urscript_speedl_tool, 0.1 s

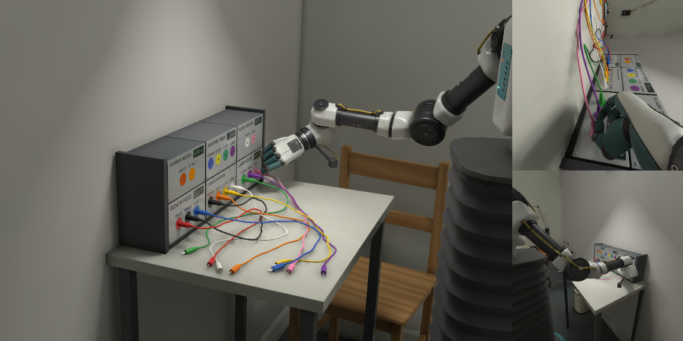R 32 569 1791, -76 62 19, -35 -14 -93, 0, tips 18 47 102, 19 58 107, 6 45 63, -10 43 56, -22 42 51. Base. Camera 621, 1 30 95, 100 -2 0

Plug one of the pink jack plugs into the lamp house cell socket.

speedl(in_tool([0.007, 0.002, -0.008, 0.00, 0.00, 0.00]), a=5)
rq_move(255)
set_thumb([-0.010, -0.081, 0.026])
set_index([-0.013, 0.050, 0.025])
set_middle([0.000, 0.000, 0.030])
set_ring([0.000, -0.011, 0.036])
set_little([0.004, -0.005, 0.025])
set_base([0.000, 0.000, 0.00])
